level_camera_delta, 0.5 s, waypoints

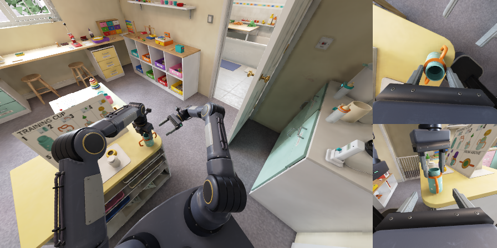R -154 657 532, -79 21 -57, -58 0 81, 90. L -251 641 464, 0 100 0, 91 0 -42, 59. Base. Camera 730, 0 75 66, 100 0 0

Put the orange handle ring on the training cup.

L500502500500500500513 B500500500
